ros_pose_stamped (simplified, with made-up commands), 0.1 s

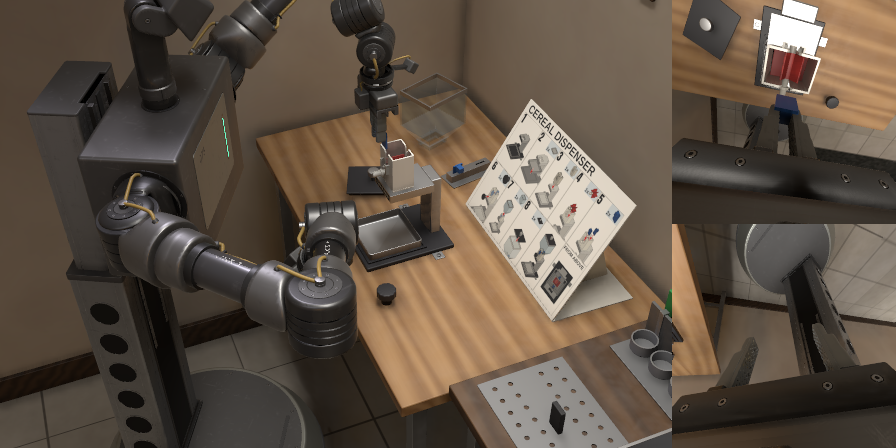R 281 -115 184, -46 28 -85, -52 -85 0, 68. L 410 252 304, 0 0 -100, 47 -88 0, 13. Base. Camera 597 -1283 1342, -14 76 -64, 99 14 -5
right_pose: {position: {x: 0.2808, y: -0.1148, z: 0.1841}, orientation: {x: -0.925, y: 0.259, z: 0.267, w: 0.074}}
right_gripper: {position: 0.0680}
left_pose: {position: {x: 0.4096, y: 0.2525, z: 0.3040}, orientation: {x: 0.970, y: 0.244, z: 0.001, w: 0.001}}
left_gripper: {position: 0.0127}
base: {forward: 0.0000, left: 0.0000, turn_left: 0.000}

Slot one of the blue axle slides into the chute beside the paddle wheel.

right_pose: {position: {x: 0.2810, y: -0.1150, z: 0.1840}, orientation: {x: -0.925, y: 0.259, z: 0.267, w: 0.074}}
left_pose: {position: {x: 0.4092, y: 0.2533, z: 0.2978}, orientation: {x: 0.970, y: 0.244, z: 0.000, w: 0.001}}
left_gripper: {position: 0.0000}
base: {forward: -0.0002, left: 0.0000, turn_left: 0.000}
